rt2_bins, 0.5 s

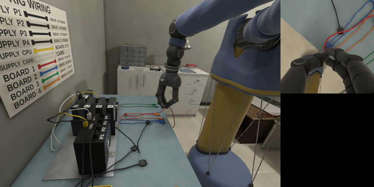R 218 -706 918, 1 -1 -100, -74 -67 0, 0, tips 0 -7 177, 15 6 178, -15 4 178. Base. Camera 787 -902 1231, -91 9 -41, 7 100 7

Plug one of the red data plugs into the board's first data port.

0 93 146 183 129 128 90 254 128 128 128 128 128 128 128 128 128 128 128 128
